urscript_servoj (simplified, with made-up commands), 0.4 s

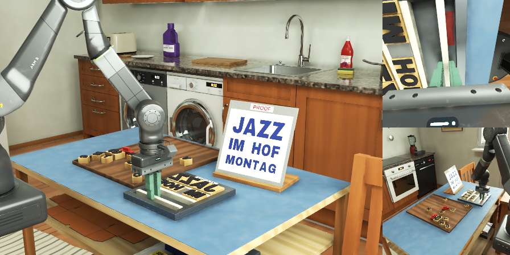R joints 32 46 99 -1 34 58, 402 -290 29, 0 -1 -100, -100 0 0, 11. Torso joints 462. Base. Camera -381 -1232 530, 68 69 -25, 71 -71 -1
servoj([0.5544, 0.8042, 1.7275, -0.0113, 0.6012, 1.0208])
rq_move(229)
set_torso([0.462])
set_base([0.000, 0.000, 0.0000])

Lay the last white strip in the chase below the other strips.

servoj([0.5568, 0.8050, 1.7235, 0.0010, 0.6066, 1.0079])
rq_move(194)
set_base([0.000, 0.000, -0.0004])
